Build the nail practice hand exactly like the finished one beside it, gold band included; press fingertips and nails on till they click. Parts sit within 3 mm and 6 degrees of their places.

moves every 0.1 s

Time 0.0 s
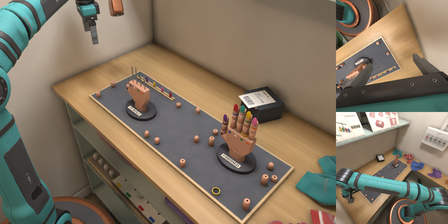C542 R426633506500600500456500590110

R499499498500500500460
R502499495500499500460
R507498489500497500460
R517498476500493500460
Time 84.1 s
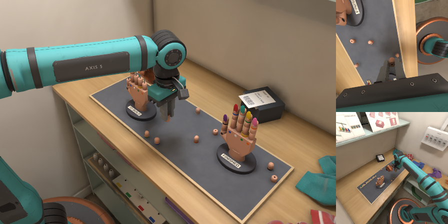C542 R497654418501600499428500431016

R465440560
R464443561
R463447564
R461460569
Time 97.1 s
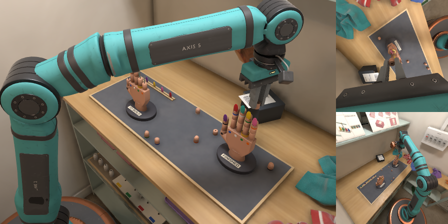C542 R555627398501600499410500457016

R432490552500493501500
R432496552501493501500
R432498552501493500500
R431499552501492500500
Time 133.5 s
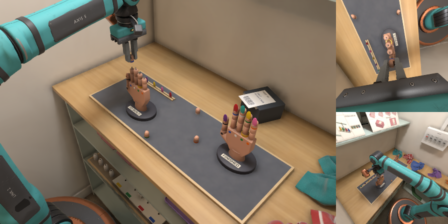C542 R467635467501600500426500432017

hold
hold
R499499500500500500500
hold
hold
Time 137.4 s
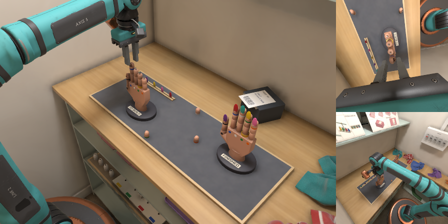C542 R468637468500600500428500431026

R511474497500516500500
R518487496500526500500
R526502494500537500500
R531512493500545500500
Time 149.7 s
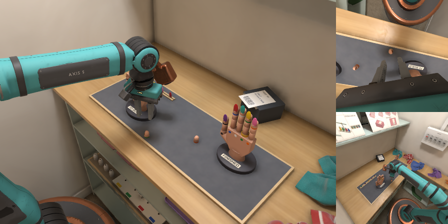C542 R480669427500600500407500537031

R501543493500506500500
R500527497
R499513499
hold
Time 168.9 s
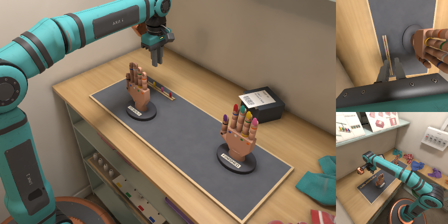C542 R489654487500600499432499427016

R473562556501506499500
R468558551501505500500
R469547540501504500500
R475534528501503500500
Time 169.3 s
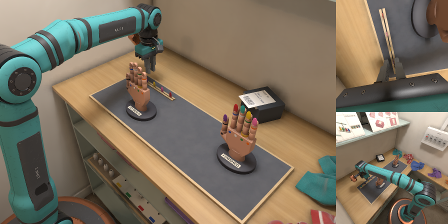C542 R480673505500600499428500431016

R484519515
hold
R496502502
hold
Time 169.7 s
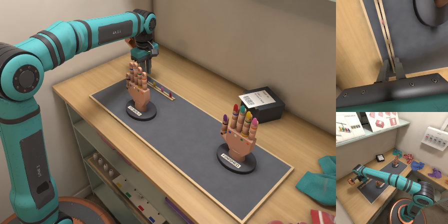C542 R476678509501600500427500432016

hold
hold
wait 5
R500501498
R500504498
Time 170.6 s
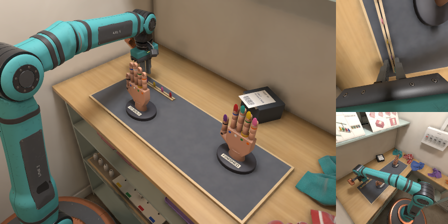C542 R476678509500600500427500432016

R501510498
R501513499
R500514499
R500511499
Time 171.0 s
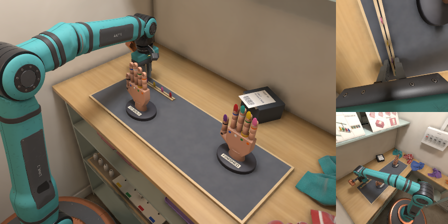C542 R476683509500600500427500432016

hold
hold
hold
R499499499500500500484
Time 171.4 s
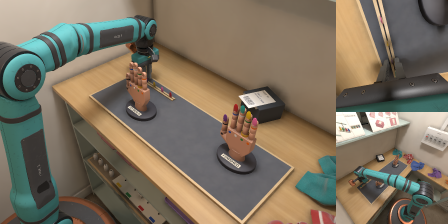C542 R476684509500600500427500432016

hold
hold
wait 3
R500490498
R499479496
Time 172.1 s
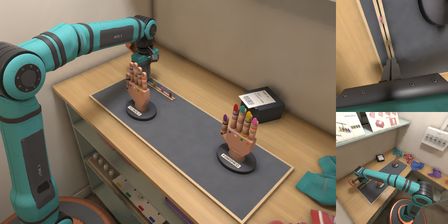C542 R476684509500600500427500432001

R496459489
R491443479
R485434465
R480432453
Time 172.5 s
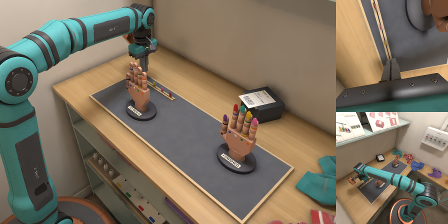C542 R474669504501600500427501432001

R476435443500499500500
R473440438
R473449437
R475460441
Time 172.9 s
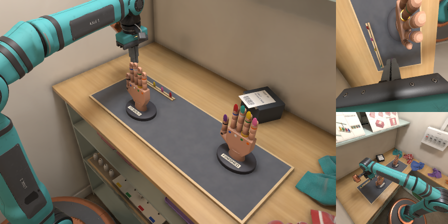C542 R466649485501600501428501431001

R480475453
R486487467
R492495482499499501500
hold
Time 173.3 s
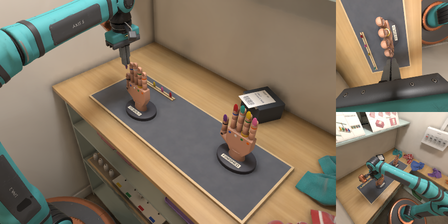C542 R461643473500600500428501431001

hold
hold
hold
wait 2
R500504499
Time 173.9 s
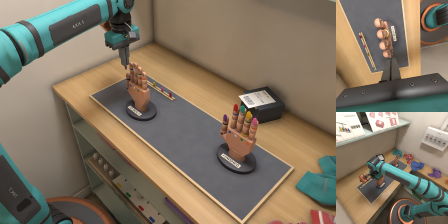C542 R461643472500600500428500431001

R500509500
R500513500
R499513500
R499512499
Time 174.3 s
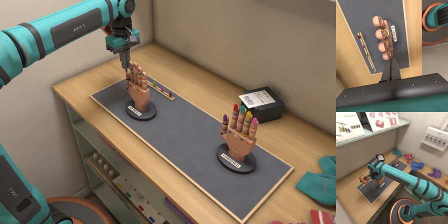C542 R461647472500600500428500431001

R500510499
R500508500
R500507500
R500507499
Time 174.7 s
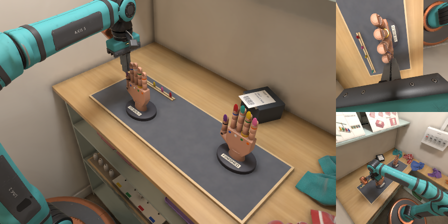C542 R461650473500600500428500431001

R499506499
R499504499
hold
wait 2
R500503499
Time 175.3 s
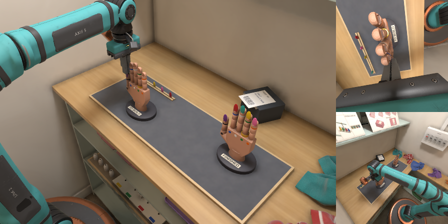C542 R461652472500600500428500431001

R499506499
R499506499
hold
R500501500
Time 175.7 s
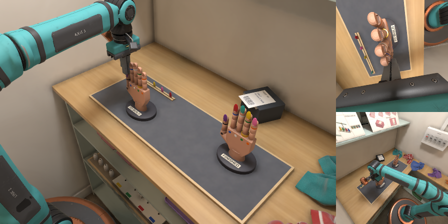C542 R461652472500600500428500431001

R500498500
R500497500
hold
R499497499
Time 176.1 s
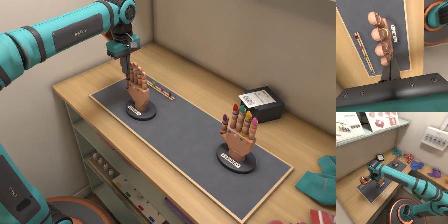C542 R461652472500600499428499431001

hold
hold
R499497499501500500513
hold
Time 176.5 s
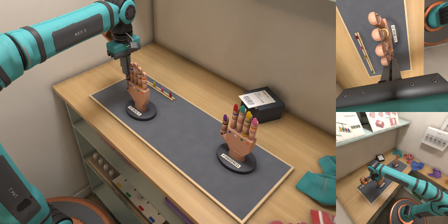C542 R461652472500600500428500431013

hold
hold
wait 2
R500492499
R501486501
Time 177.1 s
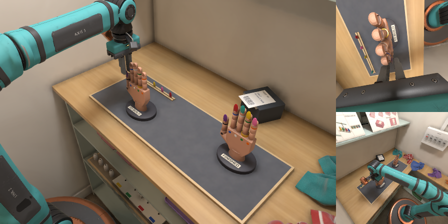C542 R461651472500600500428500431014

R505484509
R511488518
R523497531499501499500
R535507540
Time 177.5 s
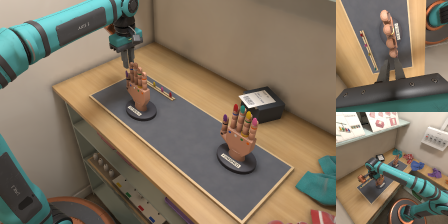C542 R465647477500600500428500431014

R547522539500501500500
R555536531
R559548514
R558554500
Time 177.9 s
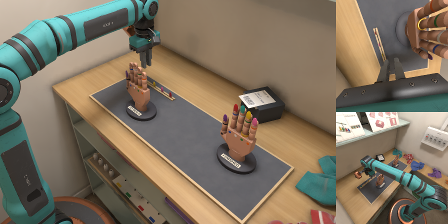C542 R481657489499600500427499431014

R556555486500501499500
R551552478
R540541477
R527527481
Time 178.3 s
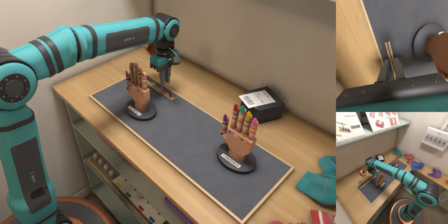C542 R498674484500600499427499432014

R514514488
hold
R502501497
hold
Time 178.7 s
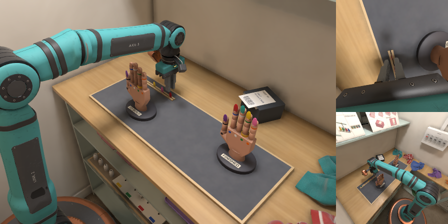C542 R502678481500600500427500432014

hold
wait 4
R499502499
R499505499
R500510499
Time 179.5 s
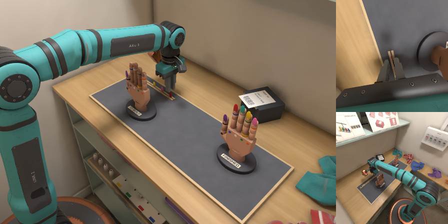C542 R502679481500600500427500432014

R500514499
R500513499
R499510499
R499506499
